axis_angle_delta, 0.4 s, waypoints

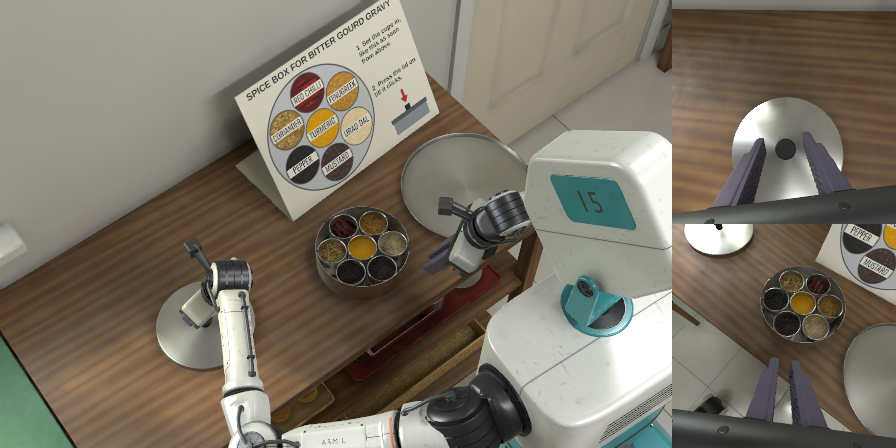R 408 18 139, 37 25 -90, 56 -83 0, 16. L 596 414 74, 41 13 -90, 30 -95 0, 52. Base. Camera -332 661 1785, 46 -27 -84, -54 -84 -2

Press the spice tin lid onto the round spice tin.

left position: 0.0 0.0 -4.1; rotation: -0.31 0.29 -0.90 0.1
base: 0.0 0.0 0.0
